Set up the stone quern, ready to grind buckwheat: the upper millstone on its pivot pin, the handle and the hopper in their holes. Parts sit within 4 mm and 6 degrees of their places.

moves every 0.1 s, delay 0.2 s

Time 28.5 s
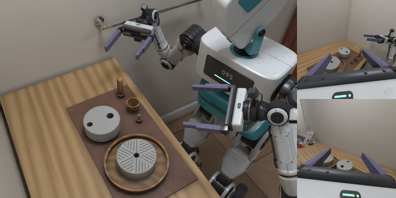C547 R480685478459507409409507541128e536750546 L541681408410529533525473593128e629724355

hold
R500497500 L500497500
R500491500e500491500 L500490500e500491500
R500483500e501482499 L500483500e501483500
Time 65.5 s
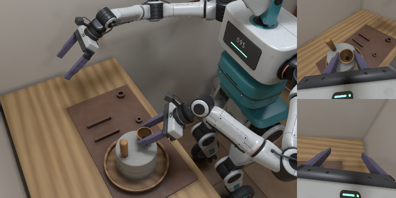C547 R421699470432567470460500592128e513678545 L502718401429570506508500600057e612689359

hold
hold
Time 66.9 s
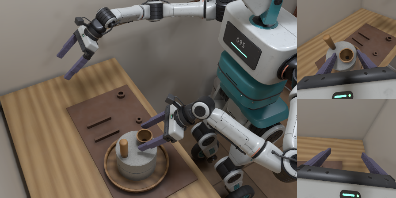C547 R421699470432567470460500592128e513678545 L504717401429570506508500600084e613689358

L529463497
L528464497
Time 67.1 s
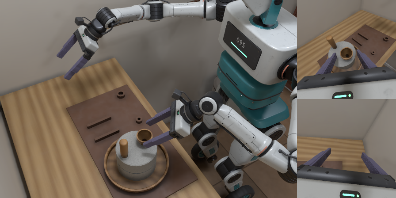C547 R421699470432567470460500592128e513678545 L511709400429570506508500600084e617684355

L523472498
L517481498
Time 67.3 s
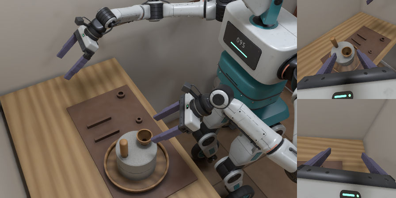C547 R421699470432567470460500592128e513678545 L517700400429570506508500600084e621681354

L508490499
L502497500
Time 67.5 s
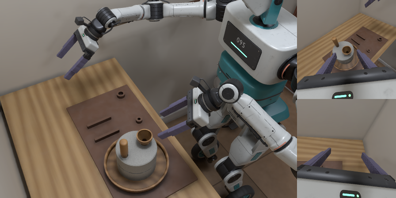C547 R421699470432567470460500592128e513678545 L521696399429570505508500600084e623679353

hold
hold
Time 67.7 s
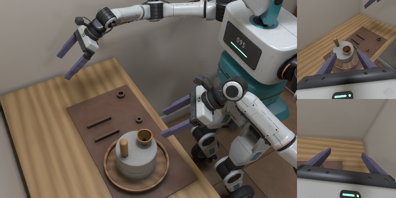C547 R421699470432567470460500592128e513678545 L522695399429570506508500600084e623678353

hold
hold
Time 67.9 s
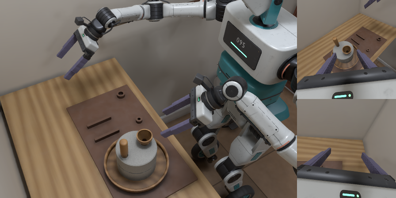C547 R421699470432567470460500592128e513678545 L522695399429571506508500600084e623678353

hold
hold
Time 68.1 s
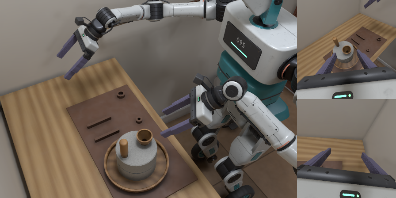C547 R421699470432567470460500592128e513678545 L522695399429571506508500600084e623678353

hold
hold
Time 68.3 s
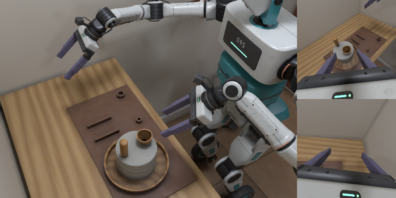C547 R421699470432567470460500592128e513678545 L522695399429571506508500600084e623678353

hold
hold
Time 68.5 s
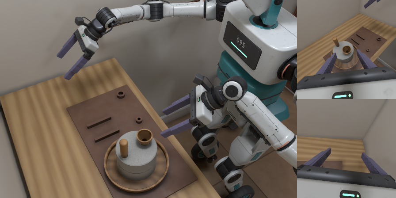C547 R421699470432567470460500592128e513678545 L522695399429571506508500600084e623678353

done
